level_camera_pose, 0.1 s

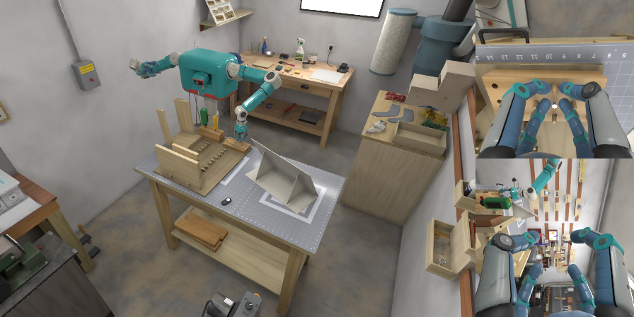R -568 714 1844, 86 0 -51, -36 -71 -61, 56, tips 0 -34 123, 35 0 123, 0 35 123, -35 0 123. L 22 1094 1548, -1 100 0, 97 1 23, 20, tips 0 17 123, 16 0 123, 0 -17 123, -17 0 123. Base. Camera 2123, 0 63 77, 100 0 0
R358678711586500449464429439056t500500500i500500500m500500500r500500500 L506773637499600500597501523020t500500500i500500500m500500500r500500500 B500500500

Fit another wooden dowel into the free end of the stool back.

Rt500501500m500499500 L506777637499600500597501523020
